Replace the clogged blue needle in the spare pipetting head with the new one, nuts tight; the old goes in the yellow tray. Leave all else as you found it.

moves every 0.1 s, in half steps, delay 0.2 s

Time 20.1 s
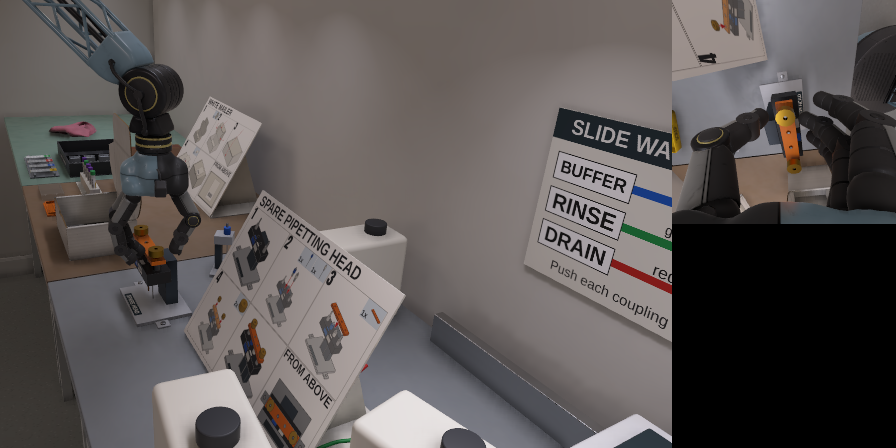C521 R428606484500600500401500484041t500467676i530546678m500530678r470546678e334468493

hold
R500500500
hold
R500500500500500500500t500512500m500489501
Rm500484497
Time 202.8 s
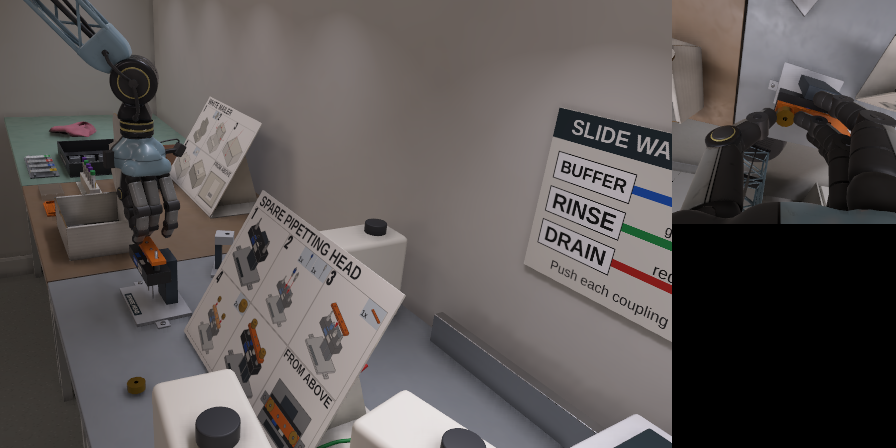C521 R412606508500600500556500417022t500479678i530547678m500524678r470546678e328461486

R502502498498602500500
R502502498498602500500
R500502496498604500500
R500502496500604500500
R500502496498604500500
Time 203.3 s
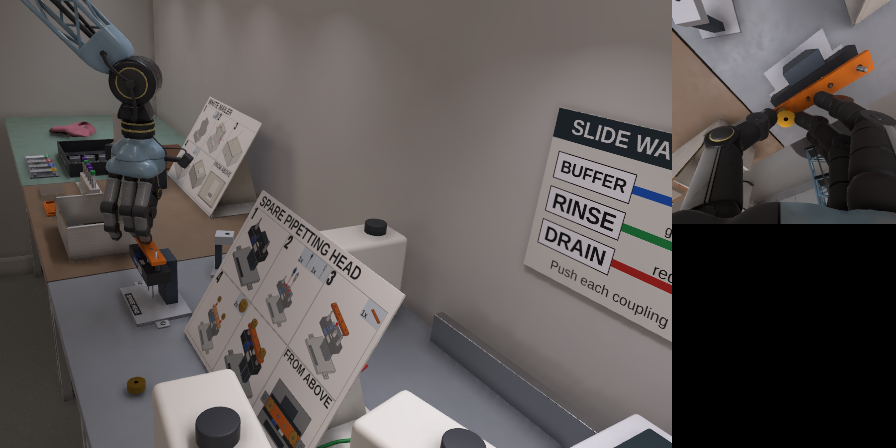C521 R413606508500600500470500404022t500479677i530547678m500524678r470546678e324464497

R500502498498602500500
R498502498498602500500
R498502498498602500500
R498502498498602500500
R498502500498578500500
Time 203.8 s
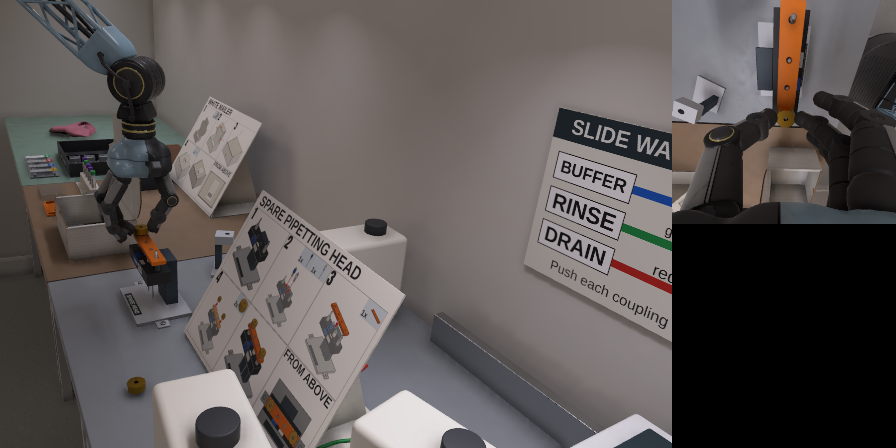C521 R413606508500600500410500456022t500479677i530547678m500524678r470546678e321468506

R498502500500540500500
hold
hold
Rt500485500m500508500
Rt500483498m500512499
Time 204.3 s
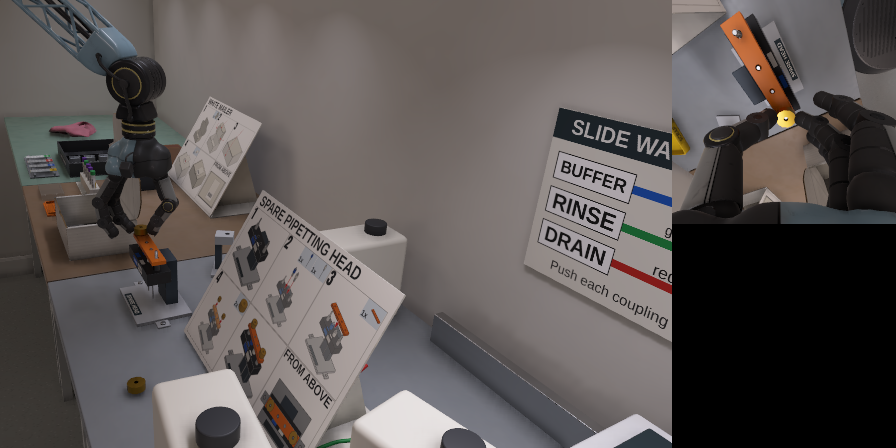C521 R413606508500600500400500499022t500479677i530547678m500524678r470546678e318471513

Rt500484497
Rt500486498m500508500
Rt500497500m500499501
Rt500503501m500496501
hold
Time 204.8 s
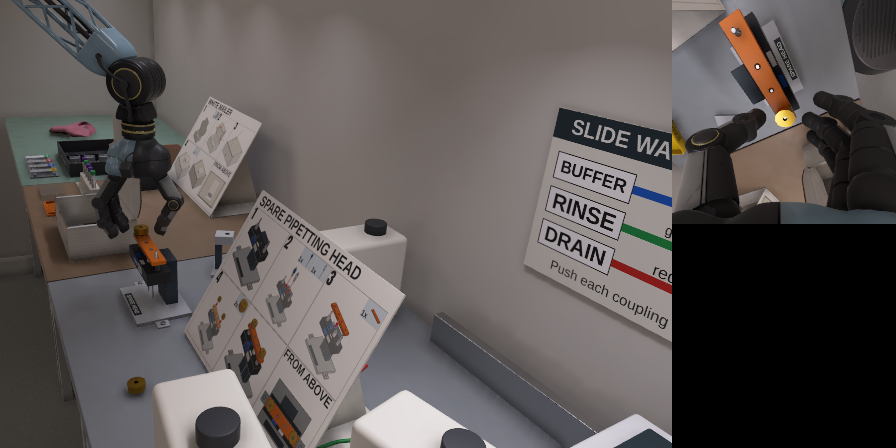C521 R413606508500600500400500498051t500461675i530547678m500535677r470546678e318471513

Rm500497500
Rt500503500
hold
hold
R500498500500460500500
R500498500500420500500
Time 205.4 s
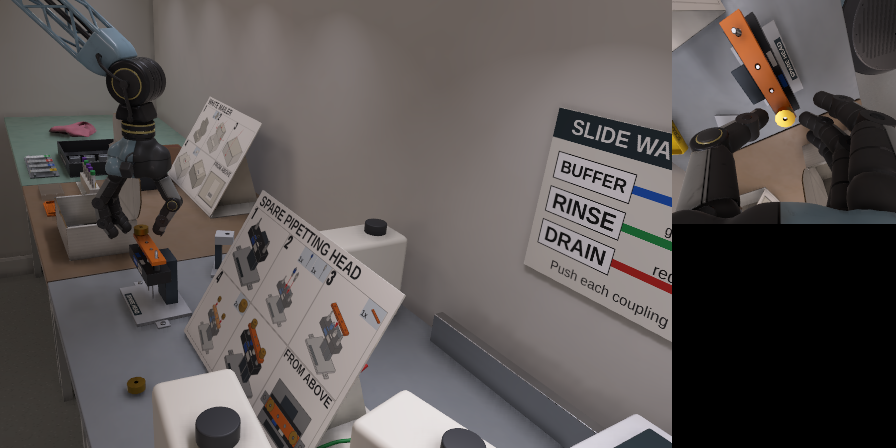C521 R413606508500600500400500498041t500467676i530547678m500531678r470546678e318471513

R500496498502398500500
R500496500502398500500
R498496502502398500500
R498498502500398500500
R498500500500398500500
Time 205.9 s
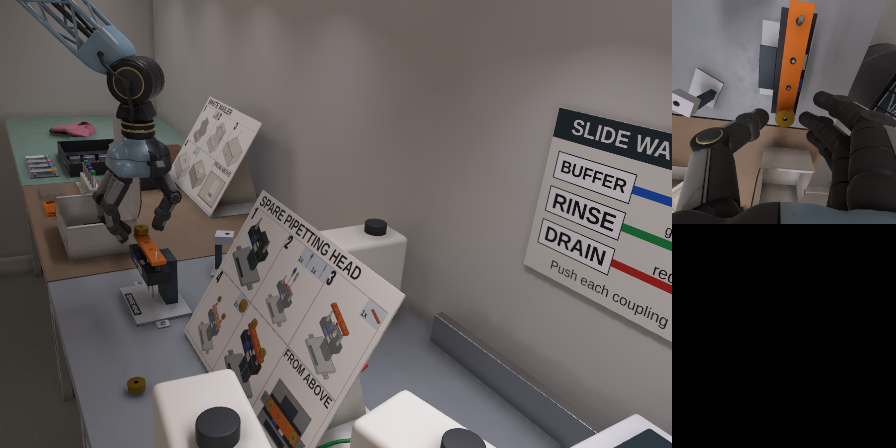C521 R413605508500600500431500427041t500467676i530547678m500531678r470546678e322466502

R500500500502396500500
R500498498502396500500
R500498498502398500500
R498498500500398500500
R498500500500398500500
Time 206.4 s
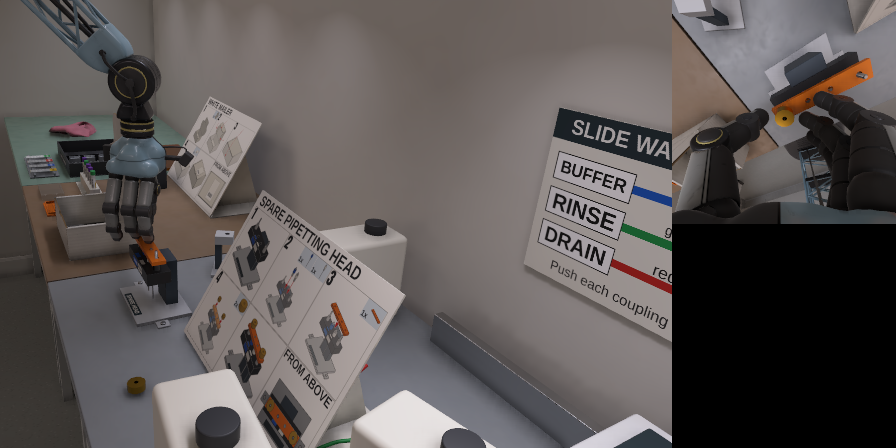C521 R413605508500600500514500401041t500467676i530547678m500531678r470546678e326462491

R498500500500398500500
R500500498502398502500
R500500498502398502500
R500500498502398500500
R498500500500398500500
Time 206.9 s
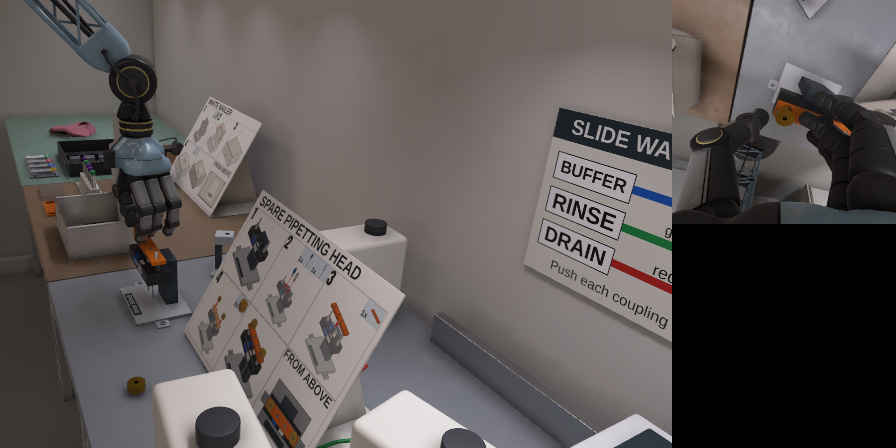C521 R413605508500600500586500449041t500467676i530547678m500531678r470546678e330460481

R498498498500398500500
R502500498500398502500
R500500498502398502500
R500500500502398500500
R500498500502398500500
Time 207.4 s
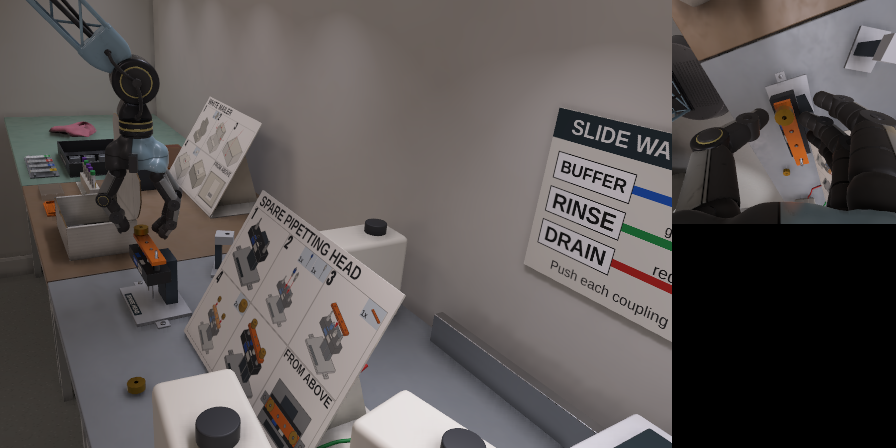C521 R413605507500600500596500527041t500467676i530547678m500531678r470546678e333459474

R500498498500396500500
R502500498500396500500
R500500498500398500500
R500500500502398502500
R500500500502398502500
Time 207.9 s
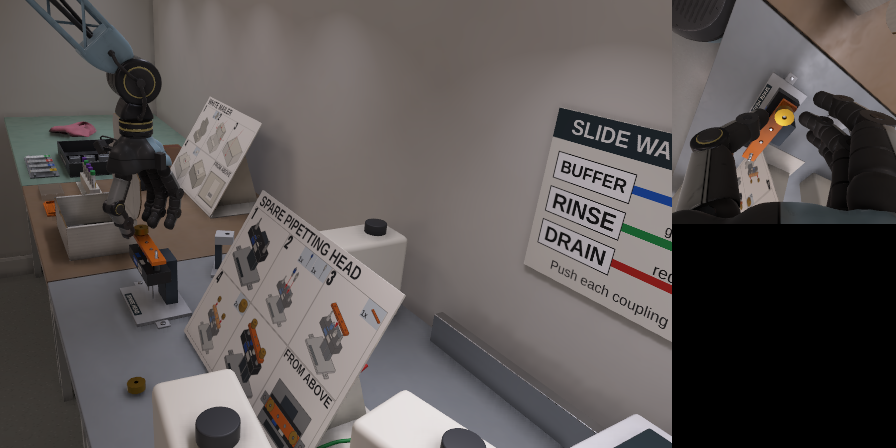C521 R413605507501600500530500595041t500467676i530547678m500531678r470546678e339459462

R502500500502398500500
R502500500500398500500
R500500500500398500500
R502500500500398500500
R500500500502398500500
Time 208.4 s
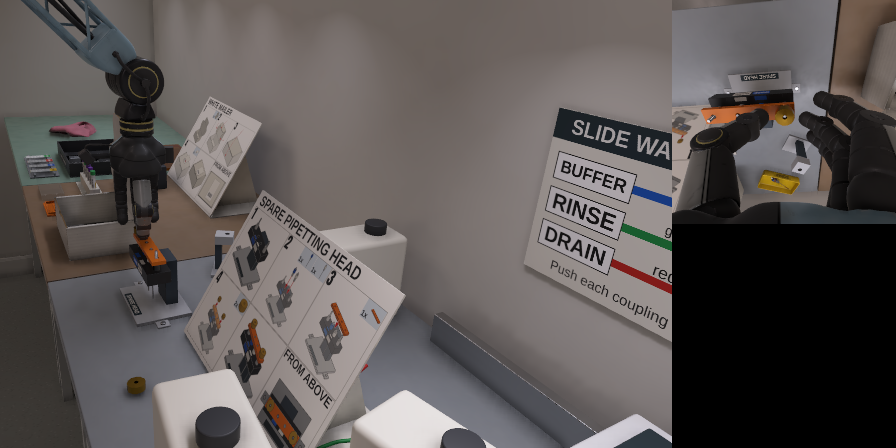C521 R413605507500600500444500583041t500467676i530547678m500531678r470546678e344462453

R500500500502398500500e521512465
R500500500500396500500
R500500502500394500500
R500502502500394500500
R502504500500396500500
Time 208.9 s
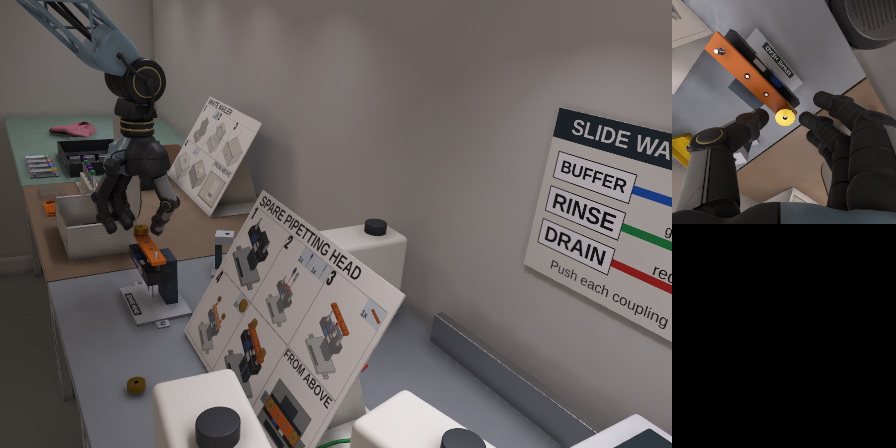C521 R413605508500600500400500507041t500467676i530547678m500531678r470546678e349465443

R500502500500398500500
R500502500502426500500
R500500500502466500500
R498500500500492500500
hold
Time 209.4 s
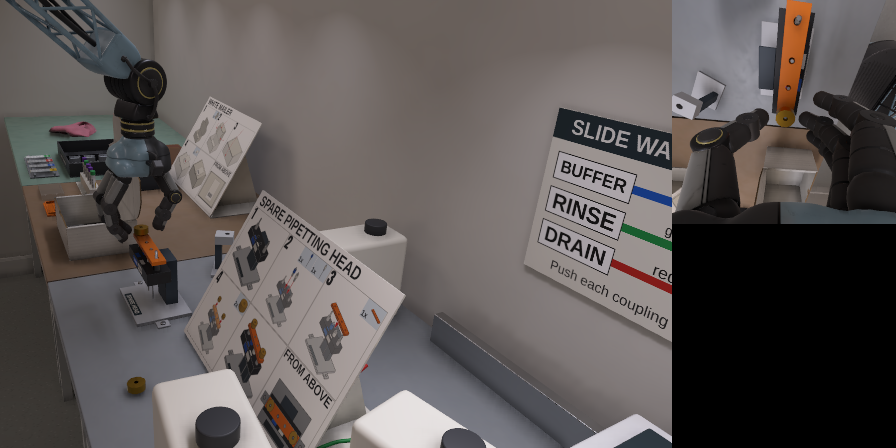C521 R413606507500600500419500441041t500467676i530547678m500531678r470546678e354469435

R500500500
Rt500512500m500490501
Rm500484497
Rm500483496
Rm500481493
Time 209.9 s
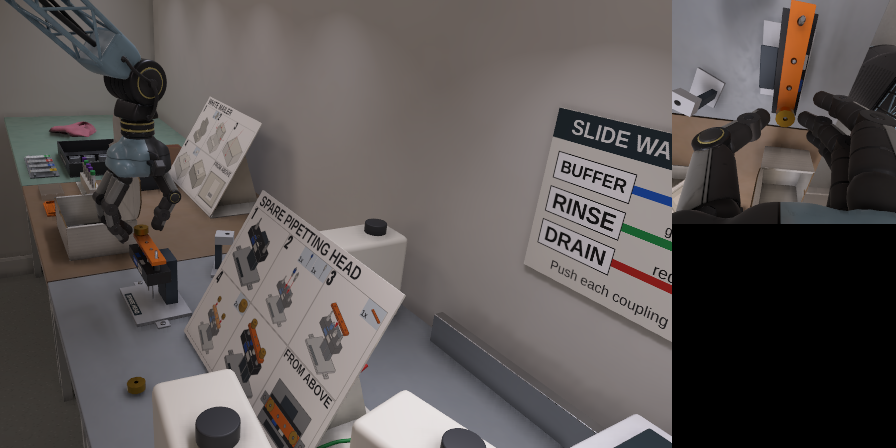C521 R413606508500600500420500441032t500471676i530547678m500527678r470546678e354469435

Rt500505500m500481493
Rt500508500
Rt500511499
Rt500513498
Rt500515496
Rt500516494
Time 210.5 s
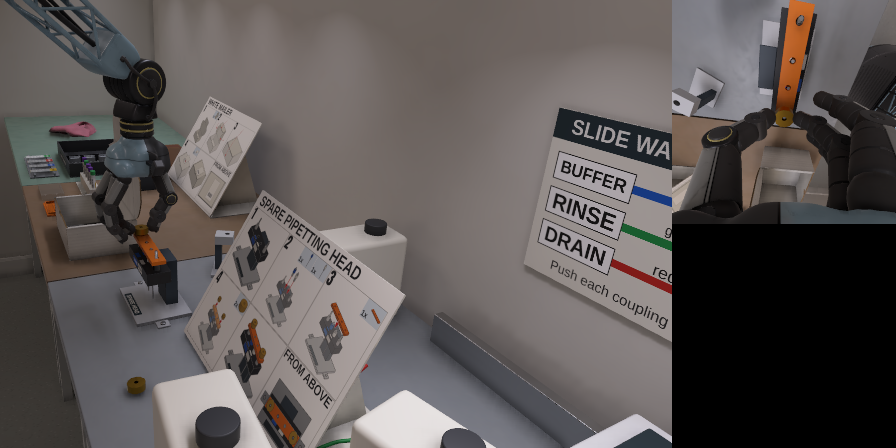C521 R413606507500600500419500441022t500477677i530547678m500522678r470546678e354469435

hold
hold
hold
R498500500500540502500
R498500498500580500500
R498500498500604500500
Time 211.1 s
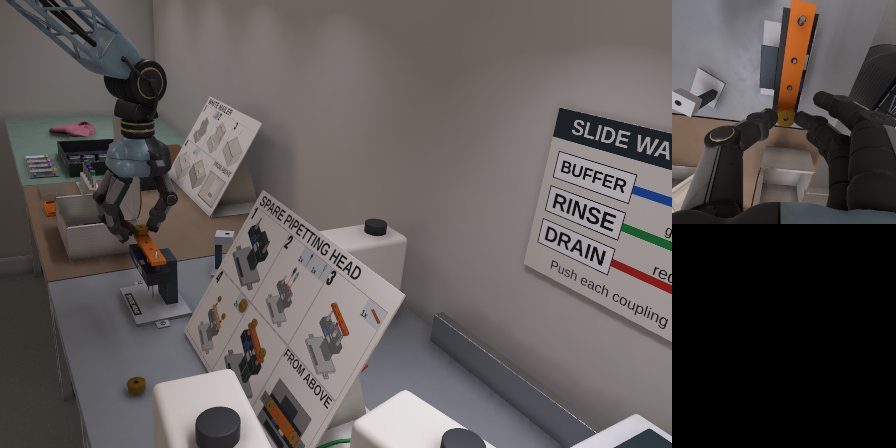C521 R413606508500600500419500442021t500479677i530547678m500524678r470546678e354469435

R498500500500606500500
R498500500500608502500
R498500500498608500500
R498500500498608500500
R498502502500608500500
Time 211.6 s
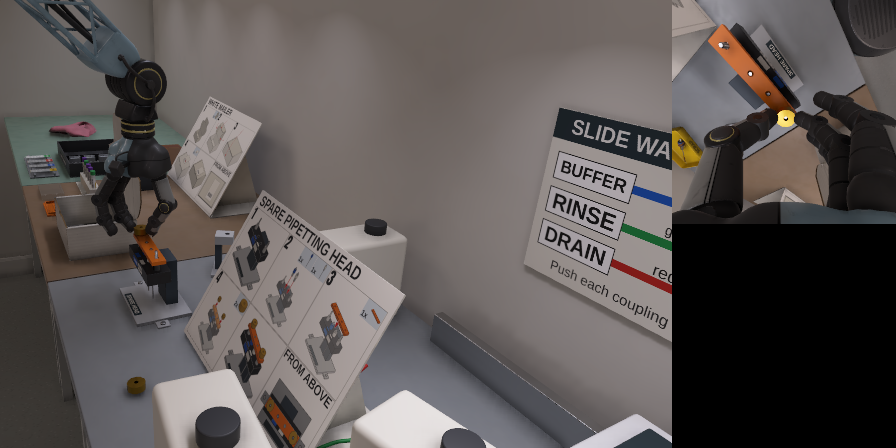C521 R413606507500600500406500535021t500480677i530547678m500524678r470546678e348464446

R498502502500608500500
R498500502500606500500
R500502502498604500500
R500502502500604500500
R500500504500602500500
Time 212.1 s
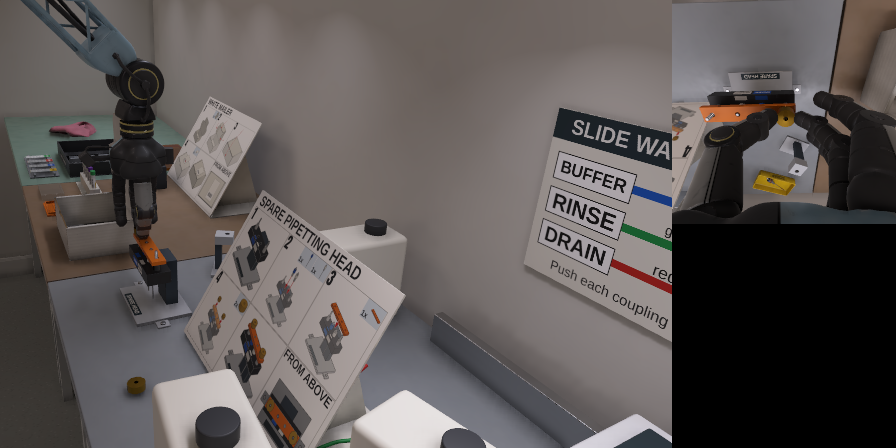C521 R413606507500600500472500596021t500480677i530547678m500524678r470546678e342461457

R500500504500602500500t500500499
R500502504498604500500t500499498
R502502502498604500500t500500497
R500502498498602500500t500505496
R498500498500602500500t500509496
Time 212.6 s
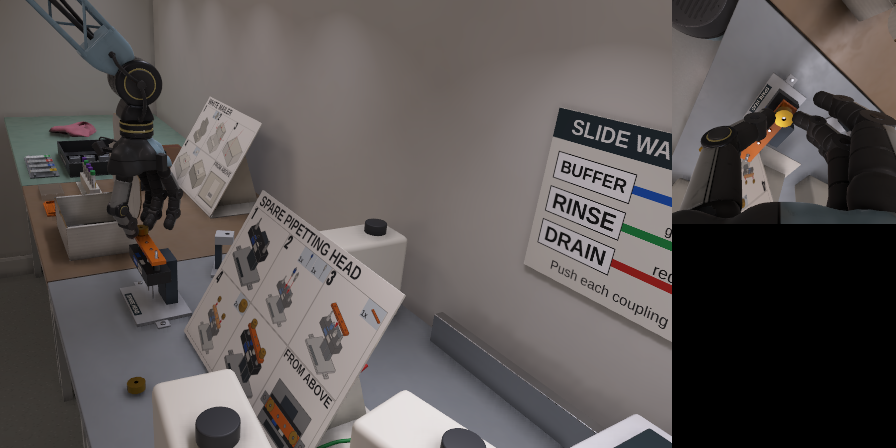C521 R413606508500600500557500582022t500475676i530547678m500520677r470546678e337459467

R498500498500602500500t500513496
R498498498498604500500t500517496
R498498498498604500500
R498500498498602500500t500504501
R500500500498602500500t500506500
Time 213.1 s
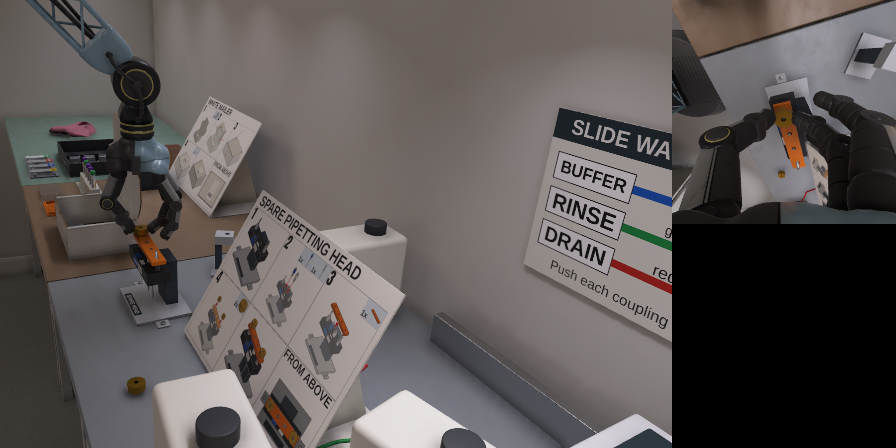C521 R413606508500600500599500515021t500477676i530547678m500521677r470546678e334459474

R500500500498602500500t500507500
R498502500498596500500t500510498
R498502500500562498500t500513496
R498502500500526498500t500514494
hold
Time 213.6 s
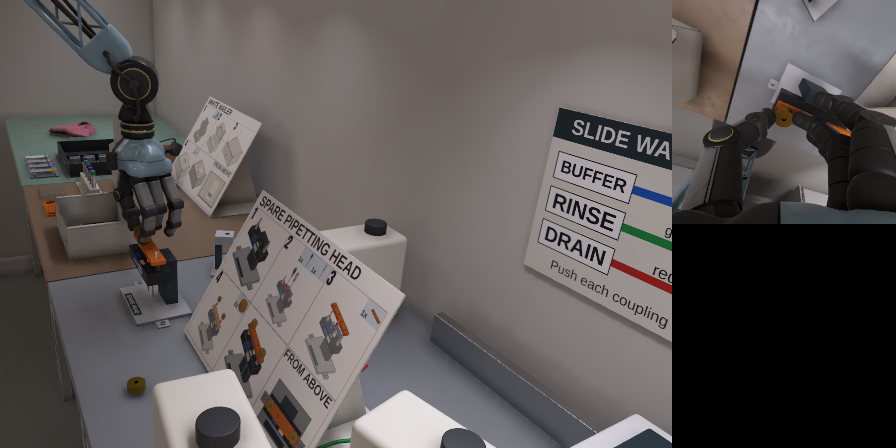C521 R413606508500600500576500435021t500477678i530547678m500521677r470546678e330460483

hold
R500500498
R500500498500508502500
R500500498500524502500
R500500500500536500500
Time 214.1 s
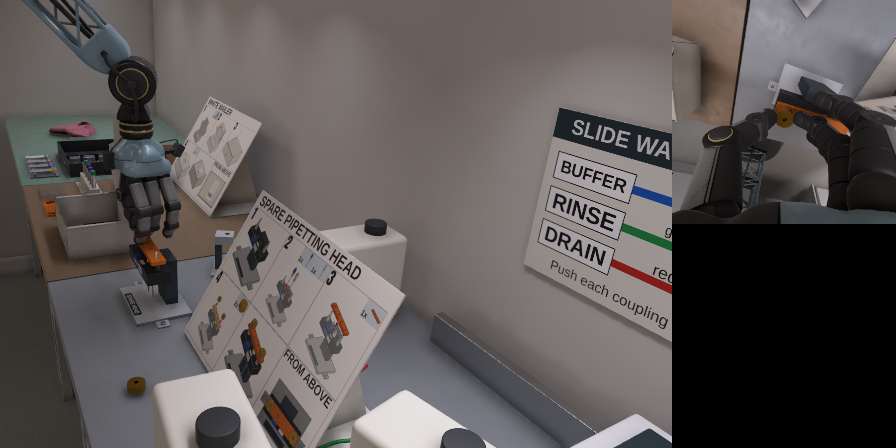C521 R413606508500600500572500430020t500478677i530547678m500522677r470546678e329460485

R500500500498540500500
R500500500498542500500
R500500498500542500500
R500500498500542500500
R500500498500542500500
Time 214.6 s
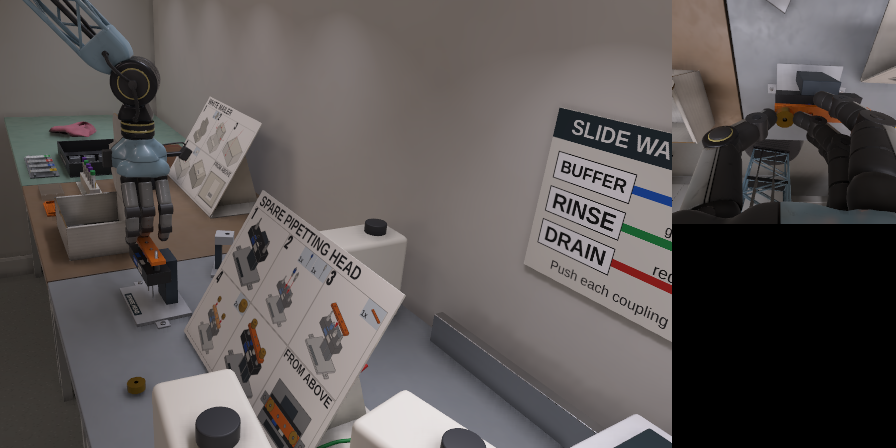C521 R413606508500600500544500410020t500479676i530547678m500522677r470546678e327461489

R500500500500542500500t500502499
R500500500500542500500
R500500500500542500500t500504498
R498500502500542500500t500507497
R498500502500542500500t500510496
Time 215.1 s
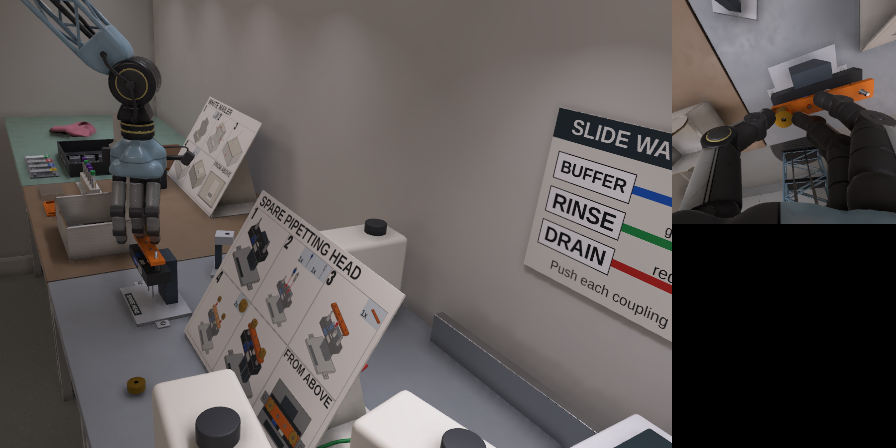C521 R413606508500600500509500400021t500476677i530547678m500520677r470546678e326463493

R498500504498540500500t500513496
R500500502498540500500
R500500502500542500500
R500500502500542500500
R498500502500542500500t500503500
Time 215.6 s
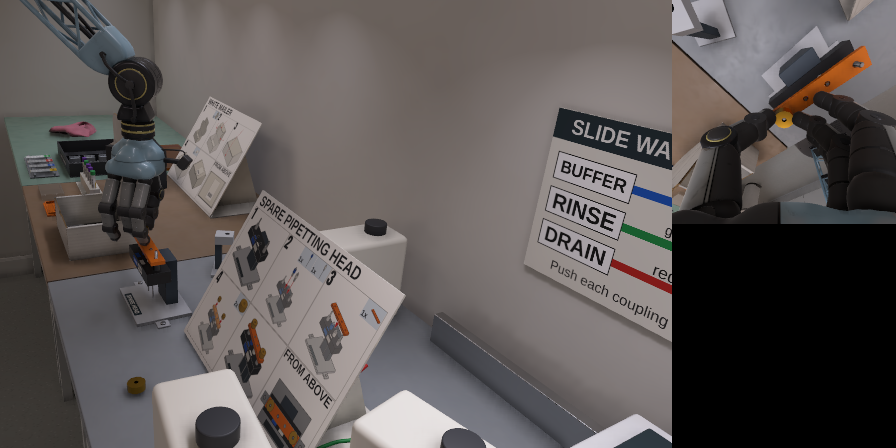C521 R413606508500600499478499403020t500477676i530547678m500521677r470546678e324464497

R498500502500536500500t500505499
R500500500500494500500t500507499
Rt500511497
Rt500514496
R500500502500500500500t500516494
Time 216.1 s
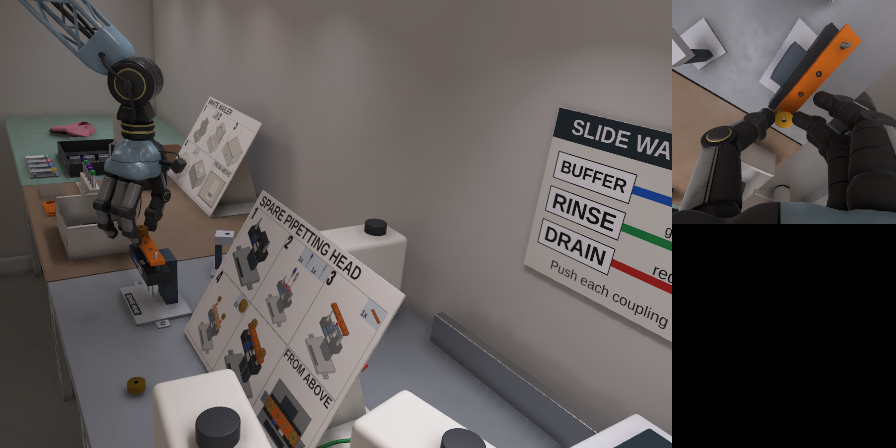C521 R413606507500600499463499407021t500476677i530547678m500521677r470546678e324465499

hold
Rt500490500m500504500
Rt500480499m500511499
hold
Rt500484499m500512499
Rt500499500m500503501
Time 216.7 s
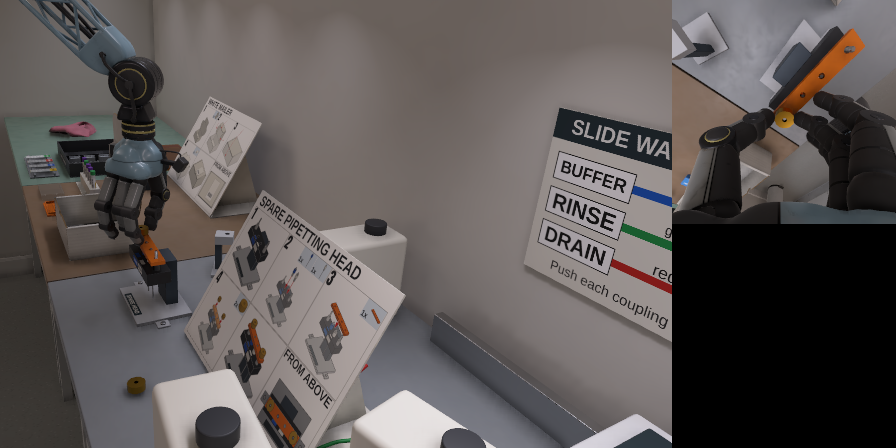C521 R413606508500600499463499407036t500467676i530547678m500527677r470546678e323465499

Rt500506500m500499502
Rt500508500
Rt500506500m500497501
hold
hold
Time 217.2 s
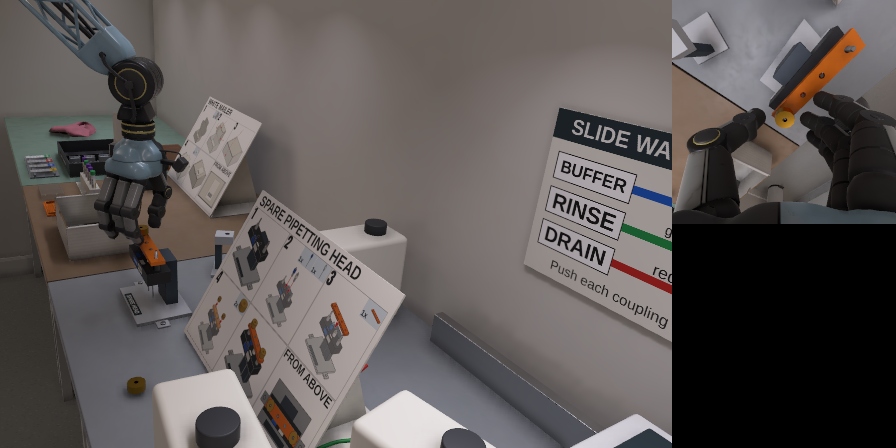C521 R413606508500600499463499407045t500464676i530547678m500532678r470546678e324465499

R500484500t500488495i500558493m500512495r500558493
R500468498500498500500t500491490i500578479m500509490r500578479
R503458490500486498500t500496485m500504485
R506462478502470496500t500504485m500496486
R509468459503448488500t500507490m500492491
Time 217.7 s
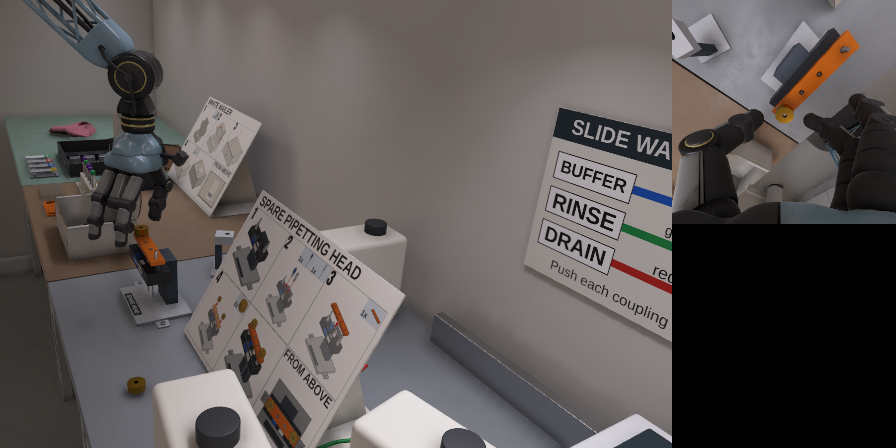C521 R413602508500600499464499407055t500460670i530607670m500537671r470607670e322463498

R513476439504434478500t500506495m500497497
R513484435504432472500m500497499
R512490443500440468500t500501504i500499500m500495498
R510494449499446466500t500491508i500501499m500499500
R508494452496452468500t500496501i500501499
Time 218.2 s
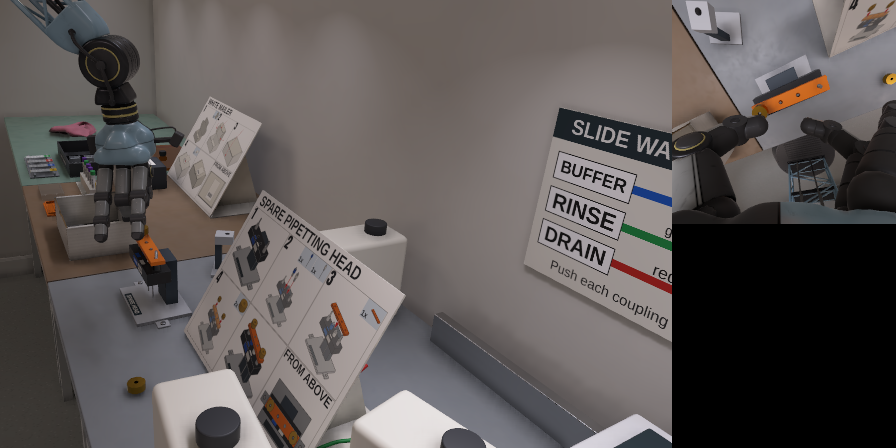C521 R417596494517598505517502401039t500468657i530624658m500530660r470624657e317452480

R507496458496462474500t500501498m500501501
R506498470494472479500t500504496
R504500478493476481500
R504500478493478481500t500503499
R504500472493478481500
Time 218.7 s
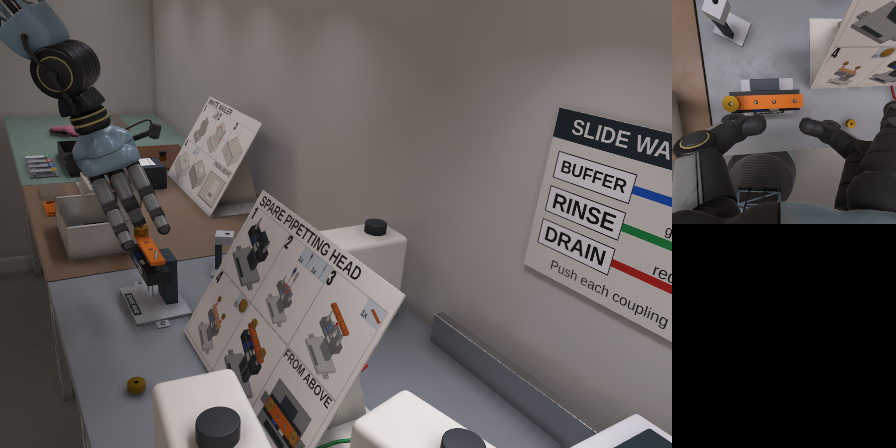C521 R418595486535593509545492411040t500466659i530625656m500530660r470624657e315448468

R506500474493478483500e501492464
R504500474493476483500e503494460
R506500472489474483500
R506500468485474483500
R509500467483472483500
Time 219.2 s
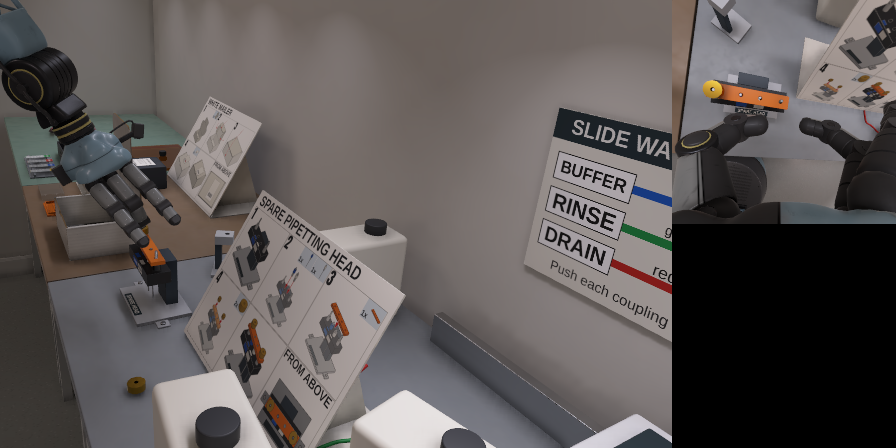C521 R420595478548587511561476425038t500468658i530625656m500530660r470624657e314445458

R509500467481472483500
R509500465481470481500
R509500455471458482500
R520504427453440482500
R525510410437426485500
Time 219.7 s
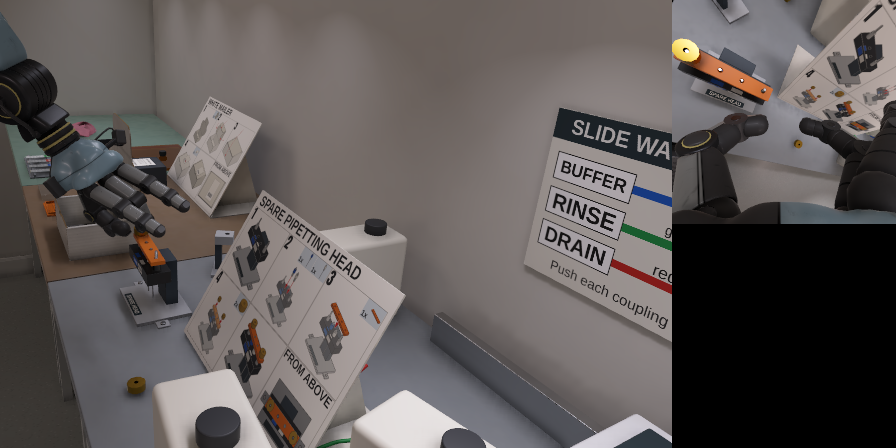C521 R422595469558581510573454450038t500468658i530625656m500530660r470624657e316445447

R525516406429422489500
R525526406430420497500
R525536410433418511500
R524538424446430518500
R516530451466450520500
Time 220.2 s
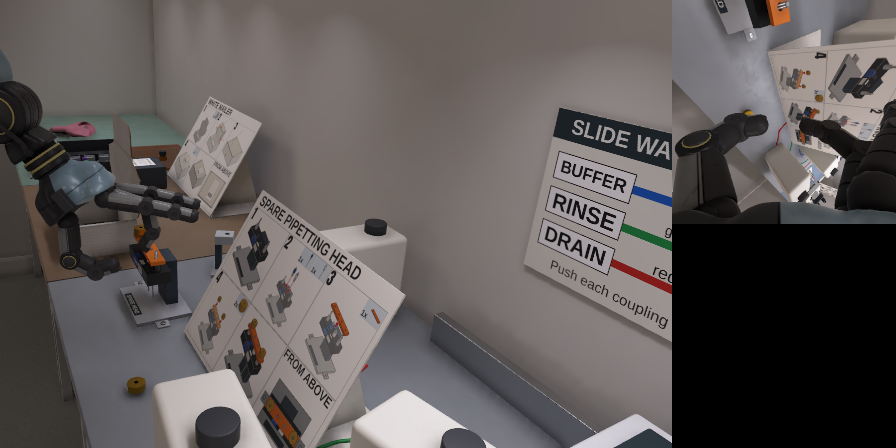C521 R428599449558581504577443528038t500468658i530625656m500530660r470624657e321447445

R508522475481468517500e528516448
R507518481487474517500e525516460
R509520483487474517500
R507520481489474517500
R507524481489470519500
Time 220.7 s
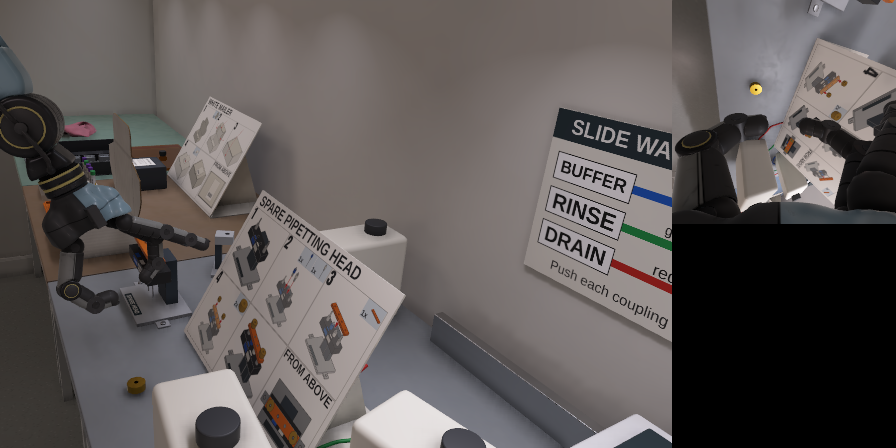C521 R431606438543590502565467568038t500468658i530625656m500529660r470624657e330452432

R507532481488460523500e542534447
R510542479490452527500e553546442
R510548479492448531500
R509556481492440531500
R511568485494428532500
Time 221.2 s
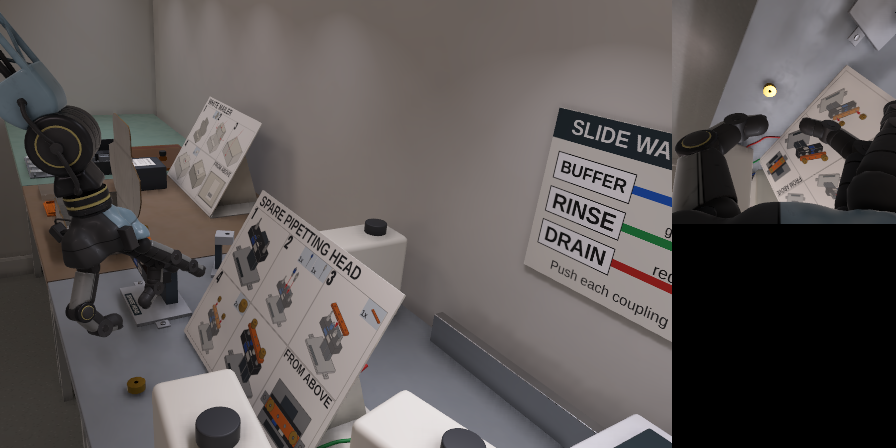C521 R432616433520598504539488591038t500468658i530625656m500529660r470624657e342462418

R509570489498428526500
R505562492501436516500
R500542496502456506500
R500520500500478500500
hold
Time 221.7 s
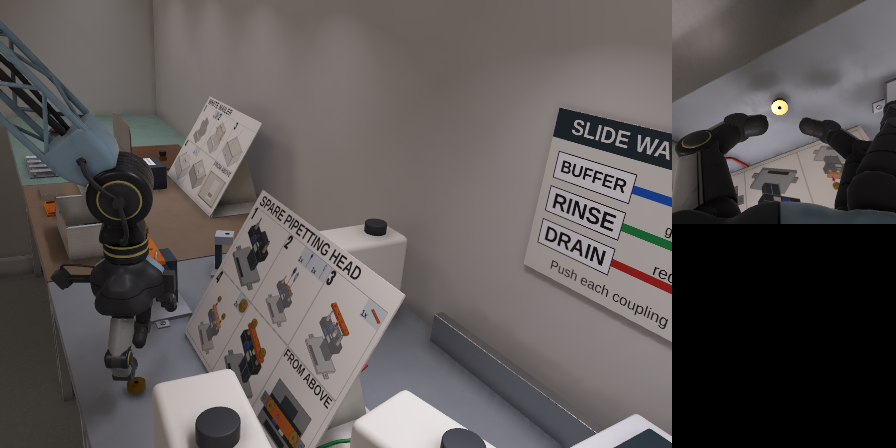C521 R433630430499600506489494599038t500468658i530625656m500529660r470624657e355478405

hold
hold
R500516500
R500534498
R500544498
